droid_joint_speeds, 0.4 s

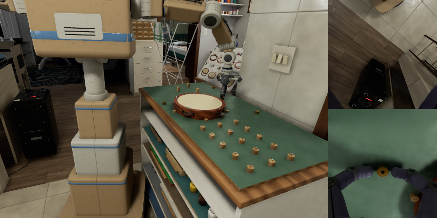R joints 92 103 -141 68 -43 17 -93, 52 -709 896, 0 1 -100, -90 43 0, 28, tips 0 -23 130, 0 22 130. L joints 99 55 -116 133 -73 -9 136, 266 319 1005, 0 0 -100, -87 49 0, 126, tips 0 101 126, 0 -101 129. Torso joints 642. Base. Camera -1025 -331 1290, 92 -3 -40, -2 -100 3

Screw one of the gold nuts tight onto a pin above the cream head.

[0.01, -0.01, -0.05, 0.00, 0.04, 0.01, 0.02, 0.78, 0.000, 0.000, 0.000, 0.000, 0.000, 0.000, 0.00, 0.00, 0.00, 0.00, 0.00, 0.00, 0.00, 0.00, 0.000, 0.000, 0.000, 0.000, 0.000, 0.000, 0.000, 0.000, 0.000, 0.000]
